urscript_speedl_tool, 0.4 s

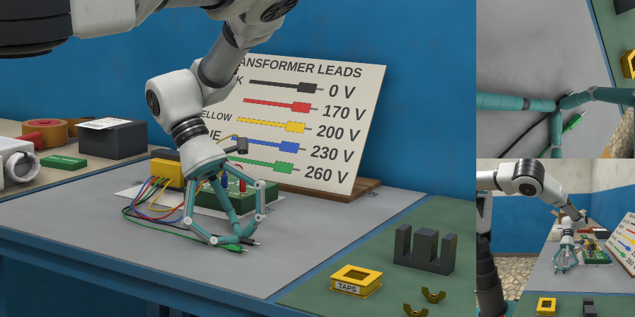R 25 444 1181, 45 78 -43, -11 -43 -90, 7, tips 0 -7 167, 10 7 167, -9 7 168. Camera 432, 0 24 97, 100 -2 0

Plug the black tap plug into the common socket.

speedl(in_tool([0.010, 0.010, -0.015, 0.00, 0.00, 0.00]), a=5)
rq_move(255)
set_thumb([0.000, 0.004, -0.002])
set_index([-0.003, -0.001, -0.001])
set_middle([0.004, -0.003, -0.002])
